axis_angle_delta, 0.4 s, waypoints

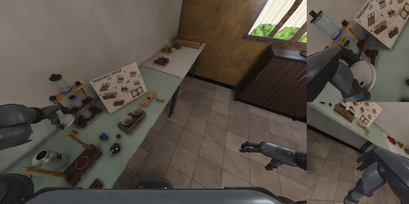R 249 -493 977, 2 1 -100, 77 64 2, 92, tips 17 -7 124, 29 101 124, 6 101 124, -13 40 67. L 418 478 1052, 0 1 -100, -96 -26 -1, 78, tips 16 1 123, 28 -94 124, 6 -94 124, -14 -43 56. Base. Head 0 49. Camera 127 1 1528, 66 0 -75, 0 -100 0

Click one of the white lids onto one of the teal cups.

right position: 0.1 0.0 0.0; thumb: 0.0 -0.1 0.0; index: 0.0 0.0 0.0; middle: 0.0 0.0 0.0; ring: 0.0 0.0 -0.1
left position: 3.5 -9.2 -3.0; rotation: 0.01 -0.02 1.00 14.0; gripper: 6.3; thumb: 0.2 -1.0 0.1; index: 0.1 0.6 0.1; middle: -0.1 0.4 0.0; ring: 0.0 0.0 0.0
base: 0.0 0.0 0.0
